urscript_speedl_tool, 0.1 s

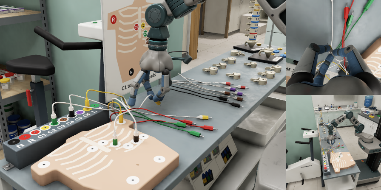R 37 388 912, -5 100 -5, -80 -7 -60, 94, tips 0 -26 160, 10 0 153, 0 87 158, -10 0 154. Base. Camera 459, 0 39 92, 100 0 0

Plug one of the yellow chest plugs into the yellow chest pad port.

speedl(in_tool([0.011, 0.031, -0.037, -0.10, -0.04, 0.26]), a=5)
rq_move(110)
set_thumb([0.000, 0.000, 0.000])
set_index([0.000, 0.000, 0.000])
set_middle([0.000, 0.000, 0.000])
set_ring([0.000, 0.000, 0.000])
set_base([0.000, 0.000, 0.00])
